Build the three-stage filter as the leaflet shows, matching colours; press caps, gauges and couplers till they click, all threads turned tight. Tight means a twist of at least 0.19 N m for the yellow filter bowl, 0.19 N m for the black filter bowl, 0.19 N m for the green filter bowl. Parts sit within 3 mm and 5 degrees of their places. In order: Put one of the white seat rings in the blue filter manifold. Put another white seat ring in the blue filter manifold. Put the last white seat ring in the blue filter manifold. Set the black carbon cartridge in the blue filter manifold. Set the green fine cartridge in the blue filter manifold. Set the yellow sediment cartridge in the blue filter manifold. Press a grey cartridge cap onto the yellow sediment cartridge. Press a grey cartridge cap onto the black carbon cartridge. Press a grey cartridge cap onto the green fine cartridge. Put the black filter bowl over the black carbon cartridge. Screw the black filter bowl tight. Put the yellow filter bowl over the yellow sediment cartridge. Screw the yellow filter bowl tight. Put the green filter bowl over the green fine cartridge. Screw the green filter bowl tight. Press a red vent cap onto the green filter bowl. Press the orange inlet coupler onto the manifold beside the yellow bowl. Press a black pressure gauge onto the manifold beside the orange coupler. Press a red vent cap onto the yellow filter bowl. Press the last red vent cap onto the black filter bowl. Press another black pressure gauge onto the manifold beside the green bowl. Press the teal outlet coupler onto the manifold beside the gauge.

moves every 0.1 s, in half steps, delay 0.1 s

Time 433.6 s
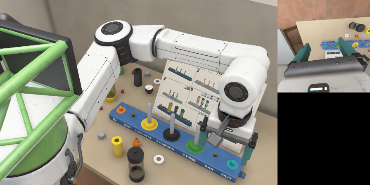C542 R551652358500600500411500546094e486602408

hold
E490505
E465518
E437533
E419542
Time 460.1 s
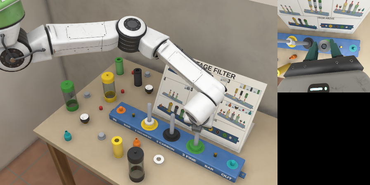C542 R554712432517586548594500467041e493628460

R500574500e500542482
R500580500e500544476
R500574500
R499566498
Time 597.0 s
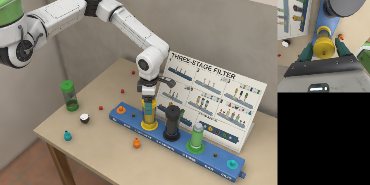C542 R508711462500600500489500401074e452618513

R492436499500496500500e488454505
R467450502500476500500
R437474504500454500500
R414494511500436500500e440480528
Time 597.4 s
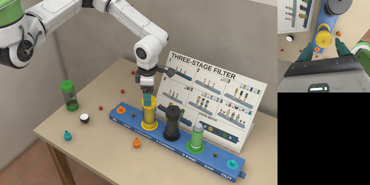C542 R503700462500600500501500400074e446610516

R409502511500430500500e433490529
R439504506500454500500e450514522
R477502501e472540514
Re484554509
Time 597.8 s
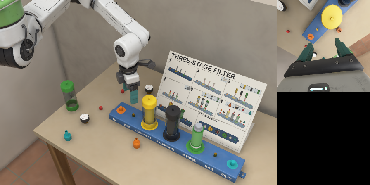C542 R488700464501600500538500407074e436612521

Re481562509
R500500503500498500510e480564504
R474502507500478500500e461548510
R434504515500448500500
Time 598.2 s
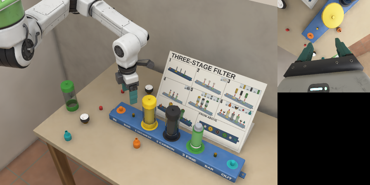C542 R488700464500600500540500408074e430624522

R405508522500428500500
R400504526500422500500
R403508529498422501500
R405508534500422503500
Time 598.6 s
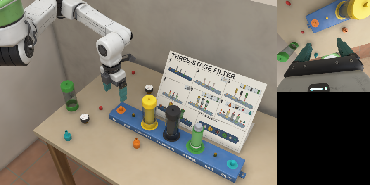C542 R469701469501600500580499440084e407628526

R405506537501422502500e372506492
R406506542500422500500e361498480
R407508546500422500500e355502467
R410508549498422501500e355516449
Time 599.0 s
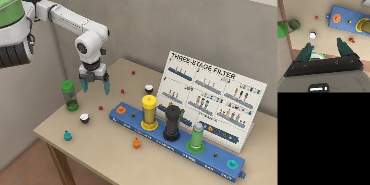C542 R449703477501600500600499494084e377629522

R411506551500422503500e358518438
R413506555501422502500e361520422
R415506558500422500500e374514413
R418508558500424500500e391506414
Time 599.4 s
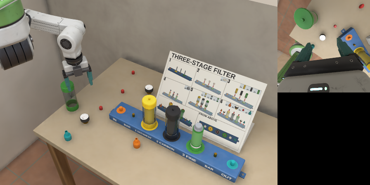C542 R430705489500600500587500550084e347633506

R430506550501436502500
R449504539501454502500
R473502524500474500500
R489500509500490500500
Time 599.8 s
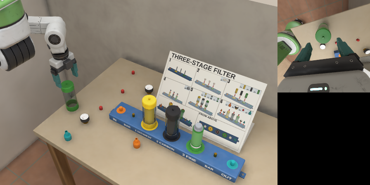C542 R417706498500600500559500581084e335633494

hold
hold
R500500500500500500500
hold
hold
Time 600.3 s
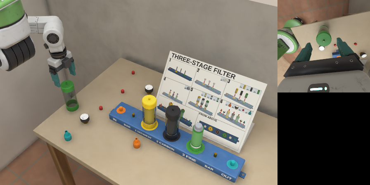C542 R416706499500600500557500582084e335633494

R502502499
R500516500
R500534500
R500552500
R500560500
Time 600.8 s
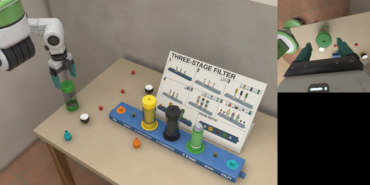C542 R416711499500600500557500582084e335637493

R500556500
R498546501
R500526500
hold
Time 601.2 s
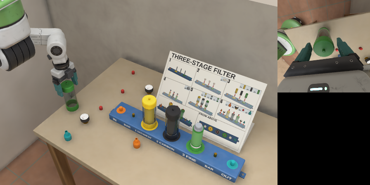C542 R416722499500600500557500582084e336642492

hold
R500498500500500500471
hold
hold
hold
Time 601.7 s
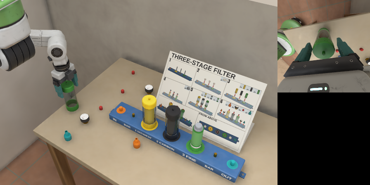C542 R416722499500600500557500582082e336642492

hold
hold
hold
hold
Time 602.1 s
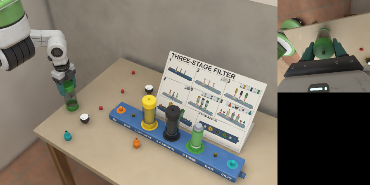C542 R416722499500600500557500582059e336642492

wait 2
R502480499
R503458497500498500500
R511430491500492500500
R522412483500484500500
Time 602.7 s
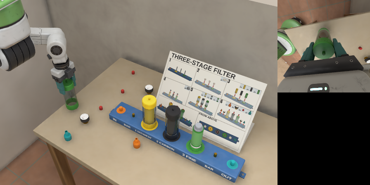C542 R417716499500600500556500583059e336639493

R538408470500476500500
R550416460500466500500
R561428452498458501500
R570440447498452501500
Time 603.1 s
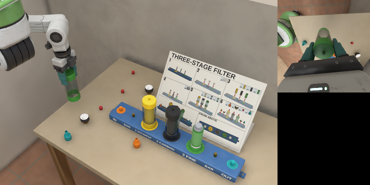C542 R425698492500600500537500593059e345637503

R576452442500448500500e615514575
R580462436500446500500e631496577
R582470436500444500500e650480571
R584476438500442500500e655490556
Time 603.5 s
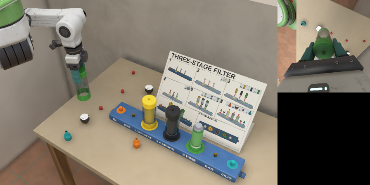C542 R442688479500600500500500600059e373636519

R585478436499442498500e659482539
R587478438499442498500e660468525
R589476441500442500500e654478512
R590476443499440498500e645494493
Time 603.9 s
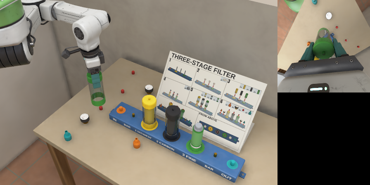C542 R460683466500600500459499591059e407632525

R592478444499440498500e636494483
R593478448500442500500
R594476453500442500500
R595476454502442499500
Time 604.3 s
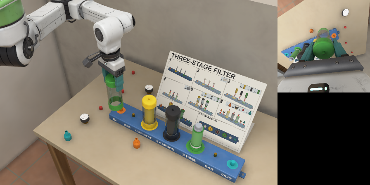C542 R480678455499600500425499566059e435630520

R595478457500442497500
R596478459500442497500e588478458
R598478463499442498500
R600476466500442500500
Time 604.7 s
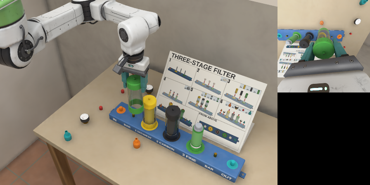C542 R500674446500600500404500529059e455626511

R600476469500442500500
R603478469502442499500
R603482472500442497500e565480441
R603484472500444497500e559476440
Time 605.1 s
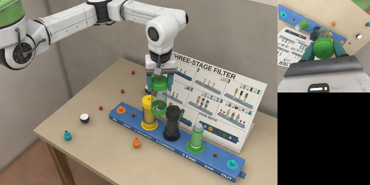C542 R522669439499600500401499486059e471623498

R602490475500444497500e559484433
R602500475502442499500e557490429
R595520475502446499500e549496431
R582538479500454497500
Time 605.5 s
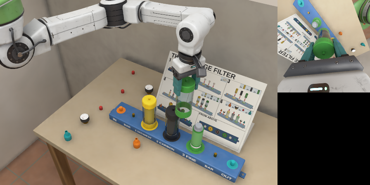C542 R544669433499600500415499447059e483621483

R553542488500470497500
R524544497500486500500
R507528502
hold
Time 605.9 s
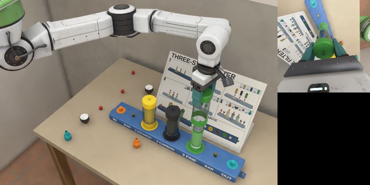C542 R553677430499600500427499432059e486624477

hold
R498498501
hold
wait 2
R498514501
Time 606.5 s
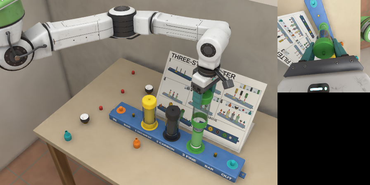C542 R553677430499600500427500432059e486625477

R498530501
R500546500
R500554500
R500570500e496532498
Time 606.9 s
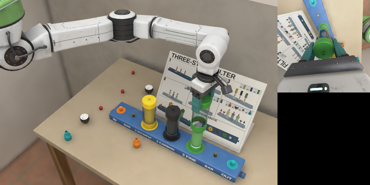C542 R553686430499600500427500432059e486630477

R500584500e495536497
R500588500
R499582498
R499560498
